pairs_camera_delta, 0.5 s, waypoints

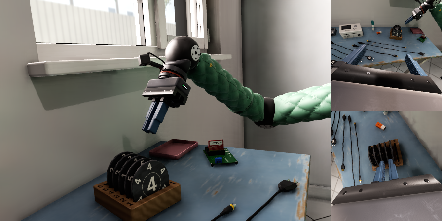R -35 38 609, -38 87 -31, -67 -2 74, 12. L 179 -8 139, -63 33 70, 72 -8 69, 110. Camera 292, -7 -98 -18

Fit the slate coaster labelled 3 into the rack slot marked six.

R: position x=-8 y=+29 z=-8 rotation rx=+0.1 ry=+0.0 rz=+0.0 | L: position x=+0 y=+0 z=+0 rotation rx=+0.0 ry=-0.1 rz=+0.2
